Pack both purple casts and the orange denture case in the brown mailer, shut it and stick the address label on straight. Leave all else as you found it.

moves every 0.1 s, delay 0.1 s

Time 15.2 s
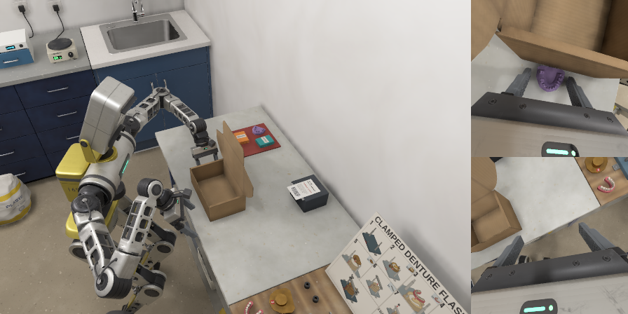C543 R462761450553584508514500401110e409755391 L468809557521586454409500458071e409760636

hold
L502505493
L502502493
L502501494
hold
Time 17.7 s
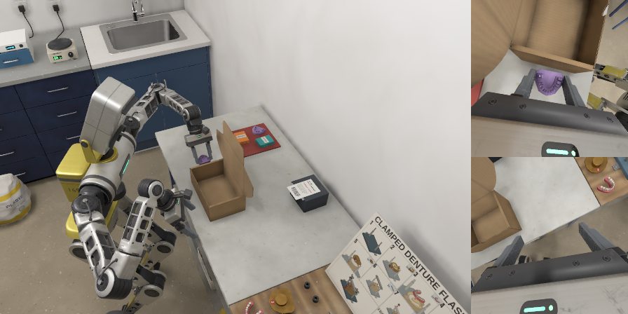C543 R462761450553585508514500401110e409755391 L463786556522586454409500458053e409755636

L512480458
L515492450500501500500
L516499448
L516502448499501499500
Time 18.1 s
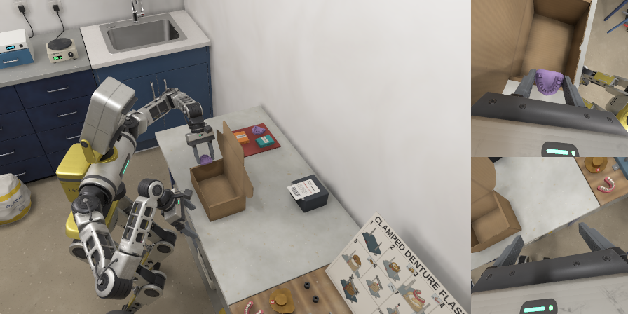C543 R462761450553585507514500401110e409755391 L468779538520586453408499460053e432758623

L514502453499501499500
L511502462
L507501476500501500500
L504500490
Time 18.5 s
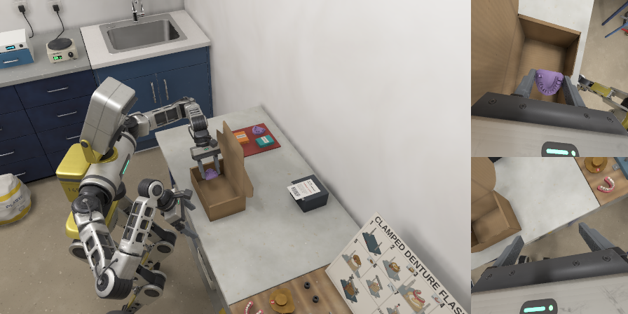C543 R462761450553585508514500401110e409755391 L473779519520586453408500461053e445759609

hold
hold
hold
L506510503499500499500
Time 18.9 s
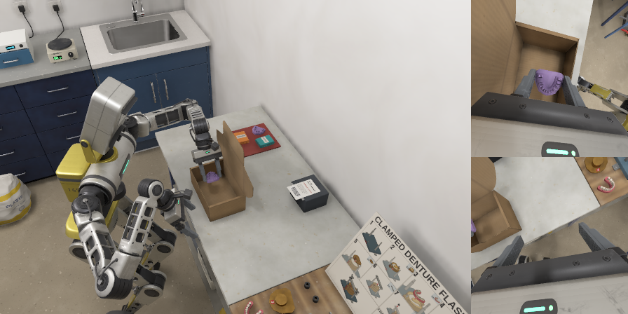C543 R462761450553585508514500401110e409755391 L474779518519586453408500461053e445759609

L511521505
L509532504
L503538501
L500540500
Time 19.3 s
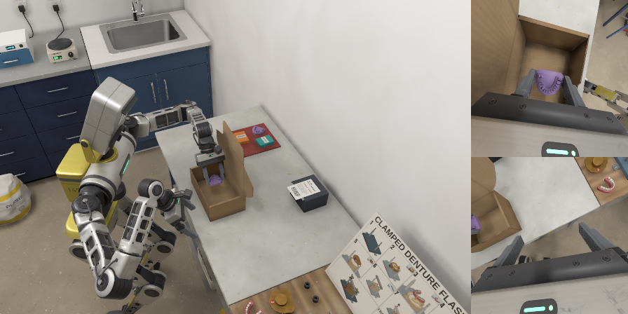C543 R462761450553585508514500401110e409755391 L477787520520585452408500462053e443763610

L500539501
L500532501e495510502
L500523500
L500514500
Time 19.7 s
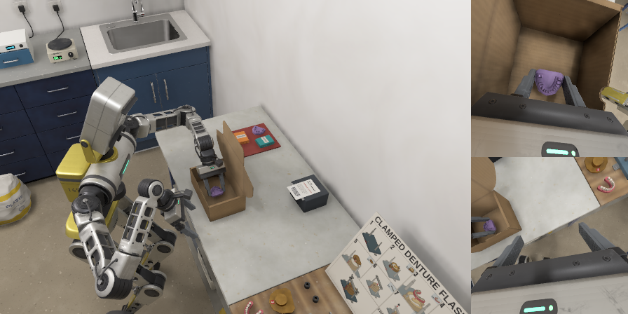C543 R462761450553585508514500401110e409755391 L477805520520585452408500462053e440770612

L500509500
L500505500
hold
hold
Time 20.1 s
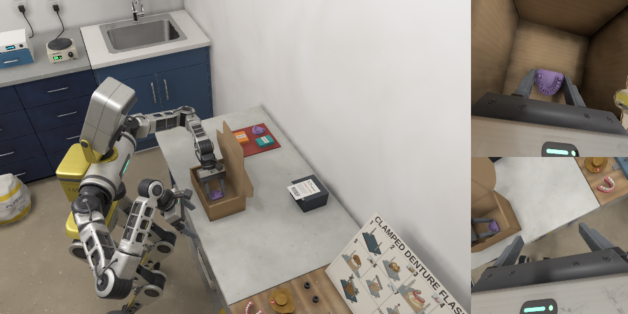C543 R462761450553585508514500401110e409755391 L477808520520585452408500461053e439771612

L500501500500500500516
hold
hold
hold
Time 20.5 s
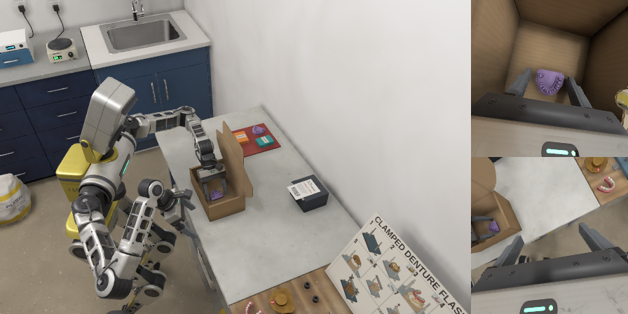C543 R462761450553585508514500401110e409755391 L477808520520585452408500461068e439771612

L500497500
L500489500
L500473499
L499457500
L496451505500499500500
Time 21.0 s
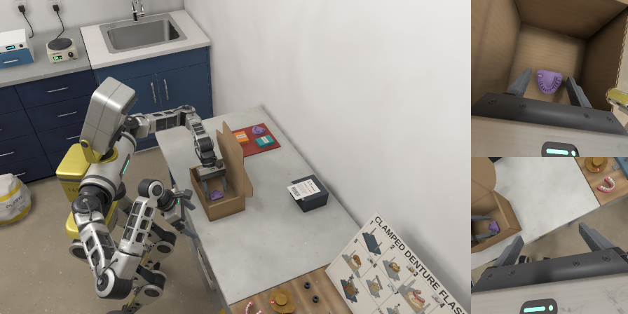C543 R462761450553585508514500401110e409755391 L477800520520585452408500461069e441767612

L491453514500498500500
L484465526500496501500
L476481537500494501500
L473494544501493501500
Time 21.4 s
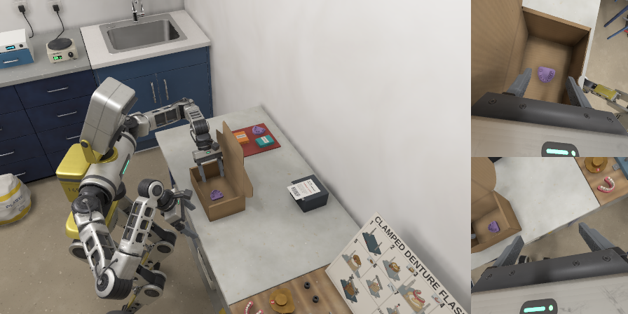C543 R462761450553585508514500401110e409755391 L473783526522585453409500458069e439761616

L473500547501492501500
L478501549501492501500
L484501552500492501500
L492501554500492501500
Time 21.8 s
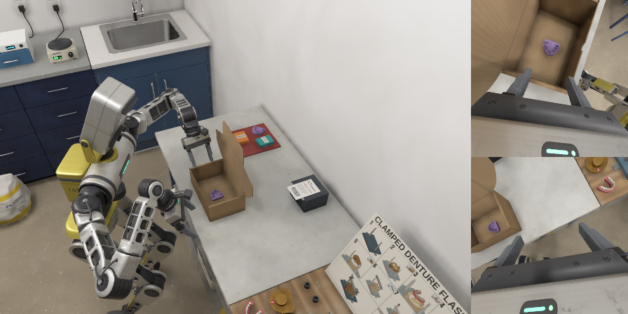C543 R462761450553585508514500401110e409755391 L461782548527586457415500447069e412755635

L501501554501492501500
L511501553501492501500
L519501552501492500500
L524502549501492500500
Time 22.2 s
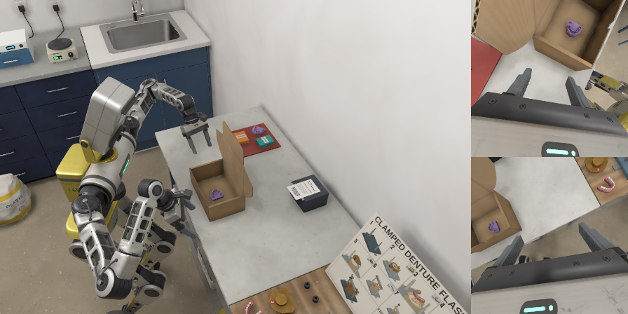C543 R462761450553585508514500401110e409755391 L462782568531586460421499438069e395750640

L530503546501492501500
L535504543501492501500
L538505540501492500500
L541506537501492500500
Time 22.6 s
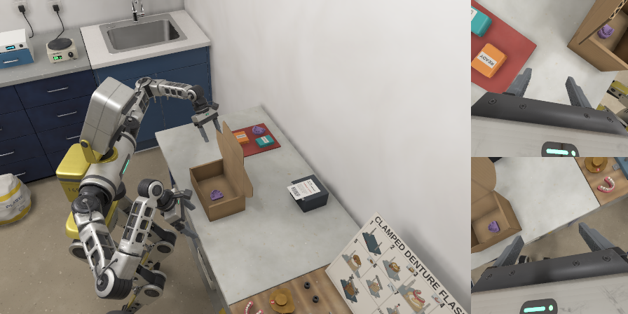C543 R462761450553585508514500401110e409755391 L474783589534587464429499429069e393749640

L543506534501492500500
L545506532501492500500
L546505531501492500500e534509490
L546505530501492500500e537508487
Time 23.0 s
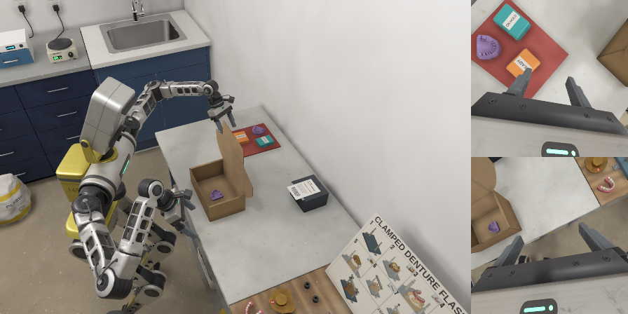C543 R462761450553585508514500401110e409754391 L495786606538587470439499421069e407755637

L546506531501492500500e538507484
L547506531501492500500e540505480
L547505531501492500500
L541505527501493500500
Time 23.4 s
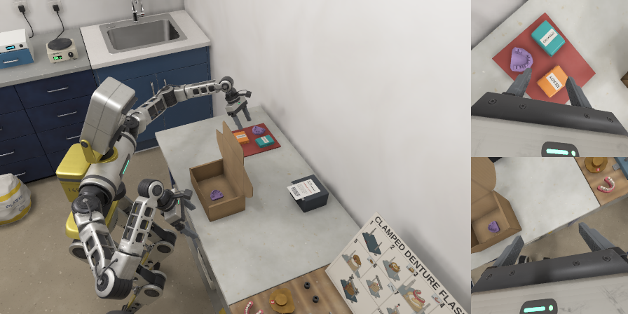C543 R462761450553585508514500401110e409755391 L514788620540588474448499414069e425757629

L533504521501494500500
L522502513
L511500505
L504499501501499499500
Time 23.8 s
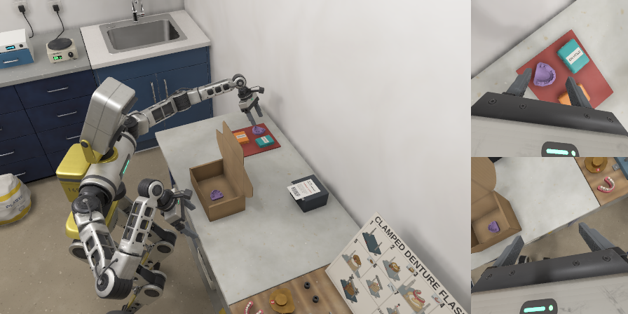C543 R462761450553585508514500401110e409755391 L526790628541588477454498411069e436755620

hold
hold
L501514499500501499507
L502529498500501498500
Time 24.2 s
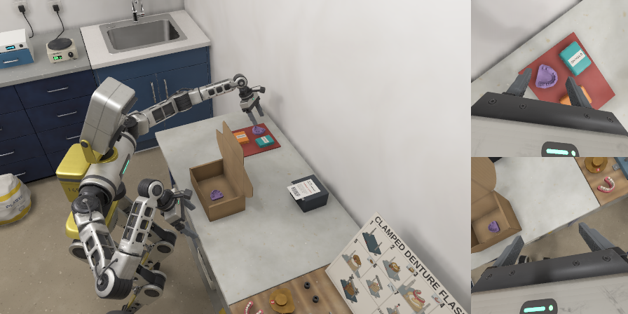C543 R462761450553585508514500401110e409755391 L527790628542588478454500411069e435756620

L502535499500501498500
L502531499500501498500
L501523499
L500515500
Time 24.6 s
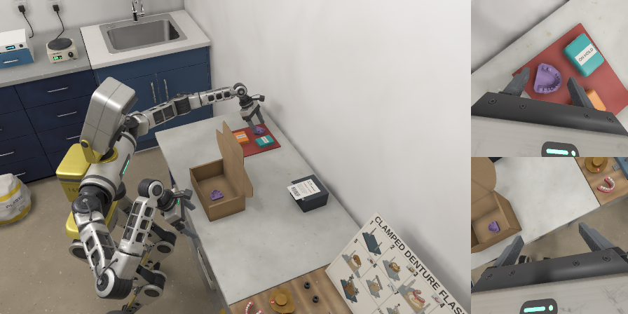C543 R462761450553585508514500401110e409755391 L527804628544587477453501412076e434762621

L500507500
hold
hold
L500501500500500500492
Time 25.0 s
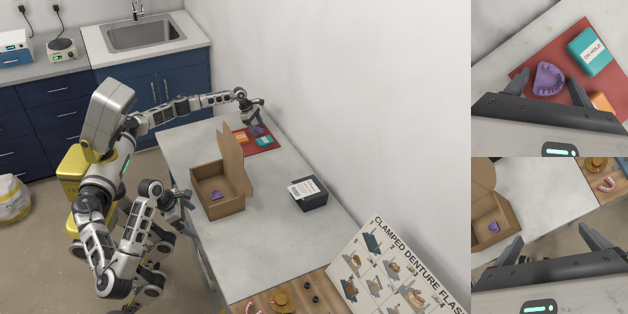C543 R462761450553585508514500401110e409755391 L527807628544587477453501412076e433763621

hold
L500501500500500500492
hold
L501501500500500500492
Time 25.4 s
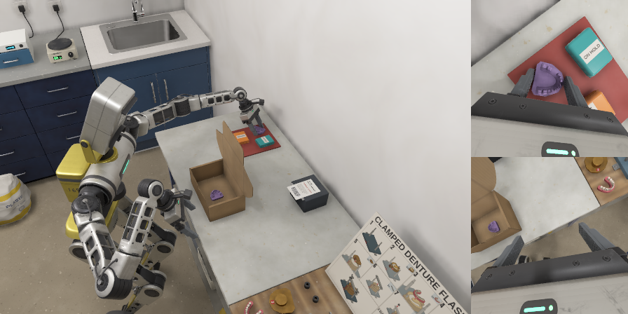C543 R462761450553585508514500401110e409755391 L527807628544587477453500412060e433763621

hold
L501498500
L500485500
L498470499500500500492
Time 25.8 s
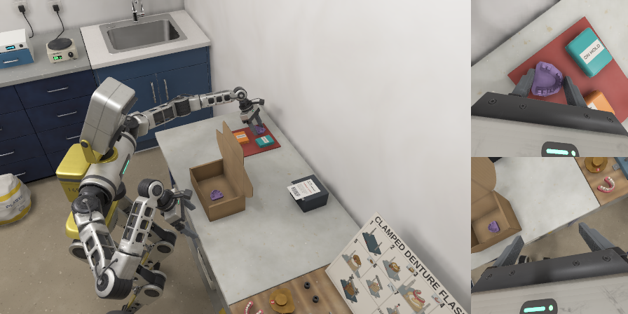C543 R462761450553585508514500401110e409755391 L527806628544587477453500412057e434763621

L489466493500497500500
L479469486499493500500
L470477481499490500500
L464485478499488500500
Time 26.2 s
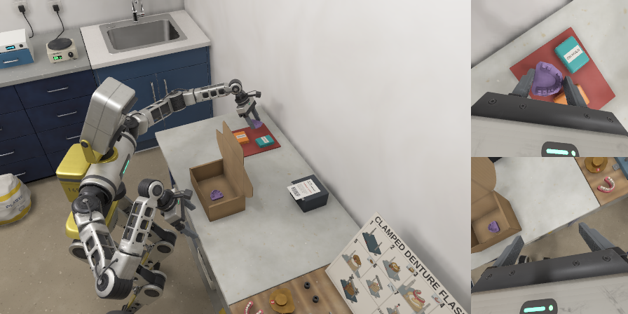C543 R462761450553585508514500401110e409755391 L519791622546586481461500408057e423758629

L461490475499487500500
L458491473499487501500
L457491472499487501500
L457491472500486501500
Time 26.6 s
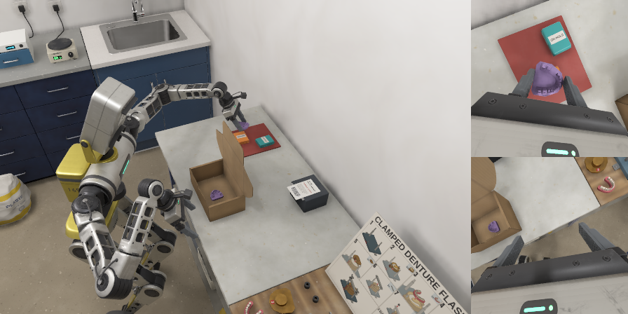C543 R462761450553585508514500401110e409755391 L504788613549586489478500403057e411756636

L457490472500485501500
L457490472499485500500
L459491470499486500500
L461492468500486501500
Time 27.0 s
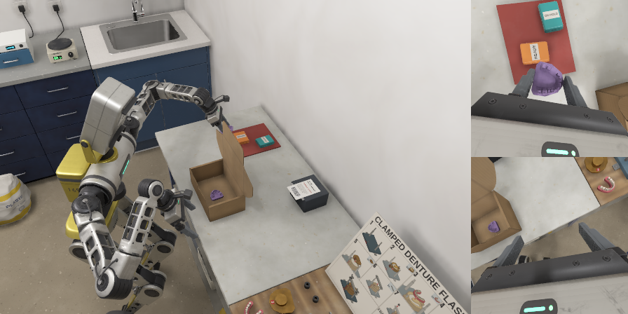C543 R462761450553585508514500401110e409755391 L484783599551586501502500400057e399752639

L463492465500485501500
L466493461500484501500
L472495458499484501500
L479496455499485500500e557507476
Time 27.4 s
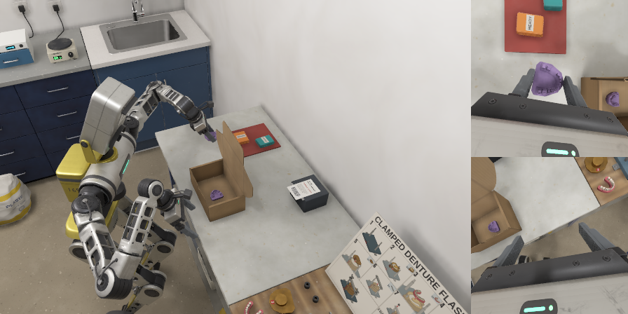C543 R462761450553585508514500401110e409755391 L470780585549587511521500402057e404753638

L486498451500485500500e567498464
L494499449500485501500e568488455
Re499498499 L502500449500485501500e560478449
L508500450500485500500e549471446
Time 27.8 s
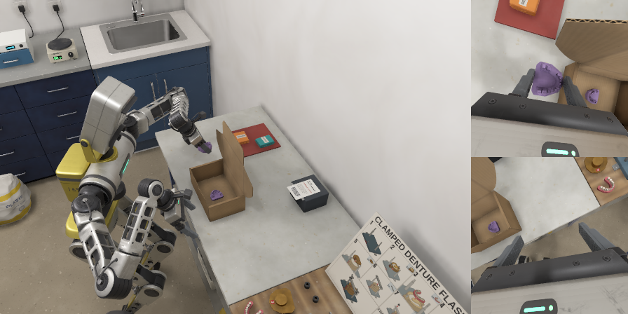C543 R462761450553585507514500401110e409754391 L466780564545587521543500410057e431752624

L515499452500485500500e539471445
L521499454500485500500e529469448
L523500460499487500500e518469454
L520500468499490499500e509471465
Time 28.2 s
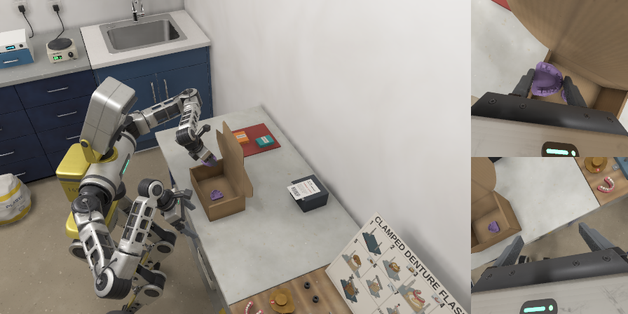C543 R462761450553585507514500401110e408754391 L473780544539587532562501422057e449740601

L513500480499494499500e504481477
L505499491
L501500498
hold
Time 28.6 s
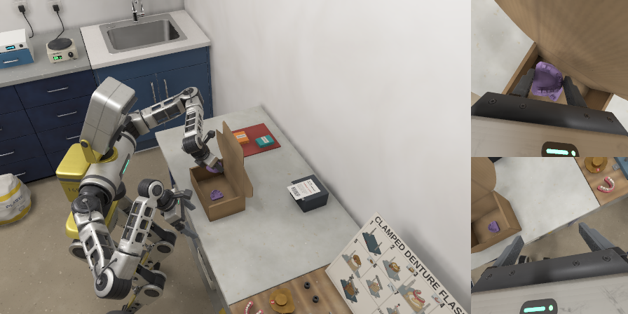C543 R462761450553585508514500401110e408754391 L478779537537586534568500427057e451731590

hold
L506509503e498496502
L512521506500500501500e496491503
L510531505e499498501
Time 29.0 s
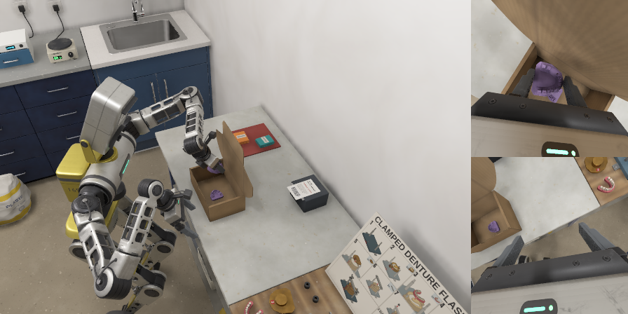C543 R462761450553585508514500401110e408754391 L479782537537587534568500426057e451731590

L503537501e503508498
L500540499
L500539500
L499532500
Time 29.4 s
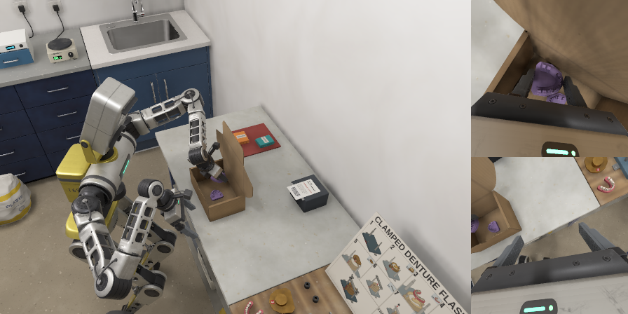C543 R462761450553585508514500401110e408754391 L481798538536587534568501426057e452733589

L499523500
L499515499
L500509500
L500504500
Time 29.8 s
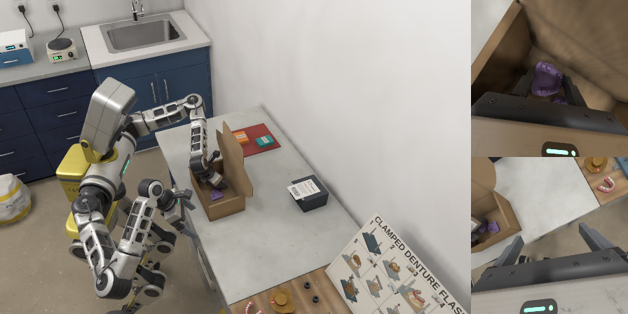C543 R462761450553585508514500401110e408754391 L481808538536587534568500426057e454740588

hold
hold
L500502501500500500514
hold
L500502501
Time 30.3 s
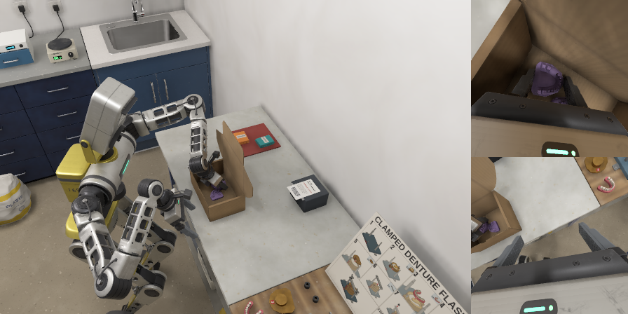C543 R462761450553585508514500401110e408754391 L481808538537587534568500426071e454740588

hold
L500497501
L500489501
L500474501
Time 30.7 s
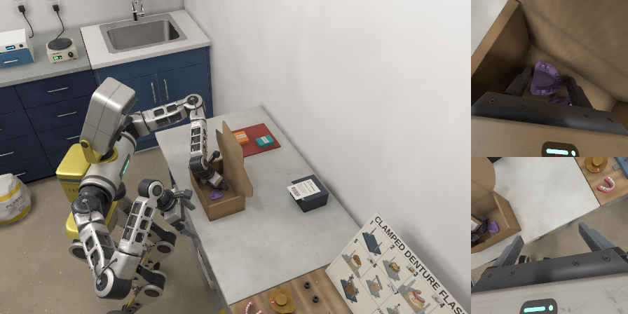C543 R462761450553585508514500401110e408754391 L481807538537587534568500426071e454740588

L500458500
L496451504e490473509
L490453512499501501500
L481465522499503502500
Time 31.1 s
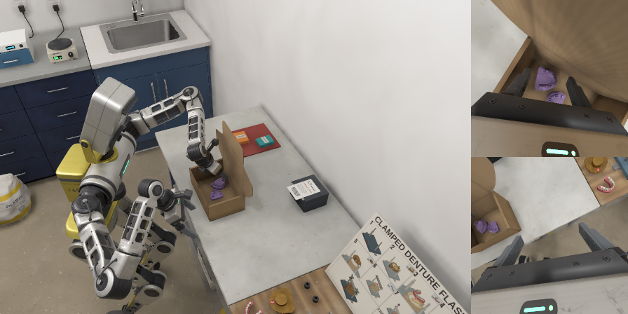C543 R462761450553585508514500401110e408754391 L480789539537587533567500426071e451732591

L472481533499505502500
L470493540499506502500
L473499545499506502500
L480501549499506503500
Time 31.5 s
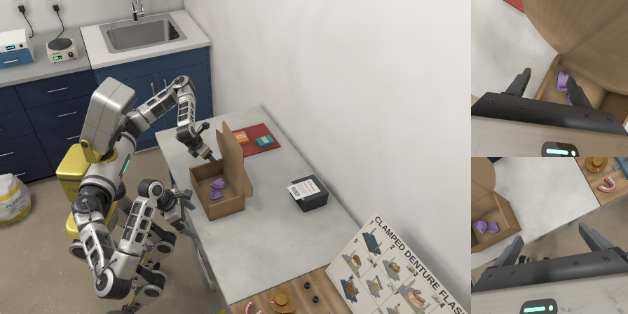C543 R462761450553585508514500401110e408754391 L469782554537588529561500421071e441728607

L488502551499506503500
L495501552499506503500
L501501553500506502500
L509502552500507502500
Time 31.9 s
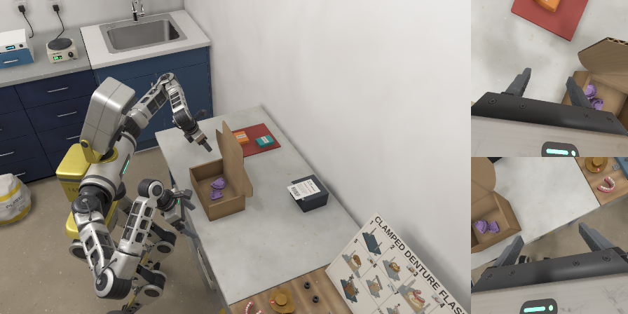C543 R462761450553585508514500401110e408754391 L464782579536590523553500415071e416740632

L517503549499507503500
L526504544499507503500
L535506538499507502500
L541507532499507502500
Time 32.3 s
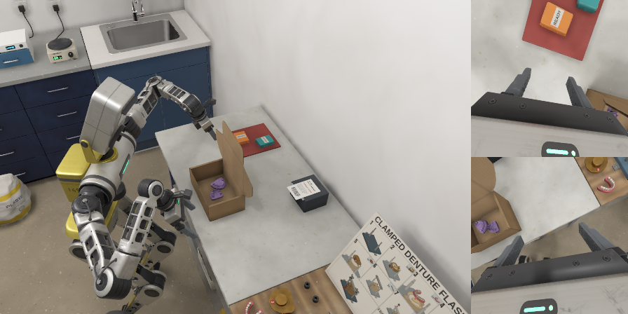C543 R462761450553585508514500401110e408754391 L475784598535592517543500410071e405747638

L545508527499506502500e513493495
L548508522499506502500
L549507519499506501500
L544508517500506501500
